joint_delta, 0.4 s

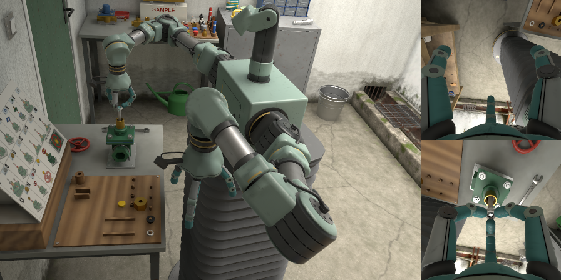R joints 109 72 -106 119 -119 107 -56, 394 -373 223, 0 0 -100, -36 -93 0, 15, tips 0 -16 133, 14 7 133, -14 7 133. L joints 120 68 -81 137 -105 134 -35, 278 298 366, 0 0 -100, 50 -87 0, 142, tips 0 82 147, 71 -41 147, -71 -41 147. Torso joints 410. Base. Camera 487 890 967, -29 -77 -57, -95 29 9

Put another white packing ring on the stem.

R453502494504486449528485t500505497i495497496m506495496 B500500500
